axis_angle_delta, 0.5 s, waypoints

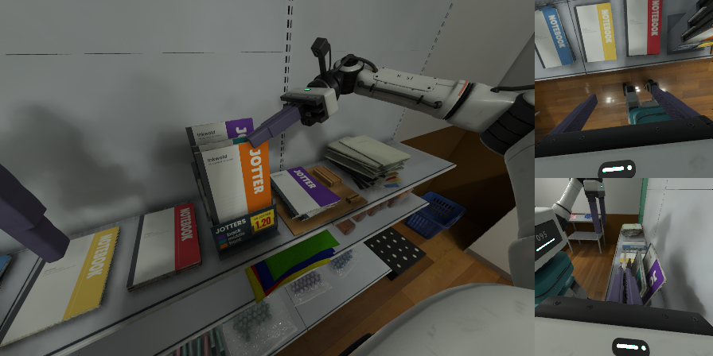R 463 -177 264, -3 92 -39, 99 -2 -13, 5. L 334 166 263, 0 0 -100, 0 -100 0, 128. Base. Head -28 36. Camera 147 -41 417, 71 -38 -59, -47 -88 0

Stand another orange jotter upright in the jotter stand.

right position: -0.8 0.0 -3.1; rotation: 0.13 0.44 0.89 0.2; gripper: 0.0
left position: 0.0 0.0 0.0
base: 0.0 0.0 0.0
head: 0.1 0.0
